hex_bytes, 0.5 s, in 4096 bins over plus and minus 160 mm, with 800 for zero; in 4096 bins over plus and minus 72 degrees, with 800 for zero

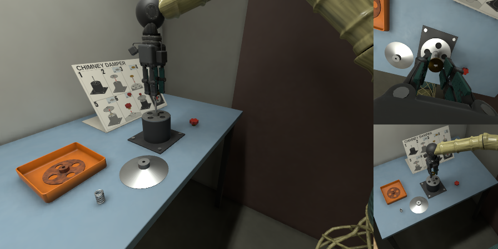R -111 168 614, 0 100 0, 52 0 85, 30. Camera 375, 1 45 89, 100 -3 0

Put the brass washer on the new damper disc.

8067F28798008007FFCFF
